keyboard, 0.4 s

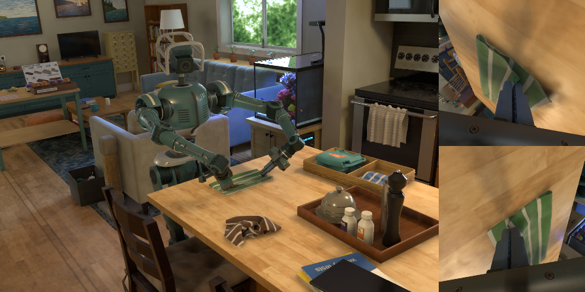R -18 808 1743, 6 78 63, -50 -52 69, 2. L 171 816 1904, -74 67 -2, 49 52 -70, 3. Base. Camera 843, -2 33 94, 100 5 0

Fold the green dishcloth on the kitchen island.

R> d7 f7 s10 i3 j2 x2 L> d7 f4 s9 i3 j1 z3
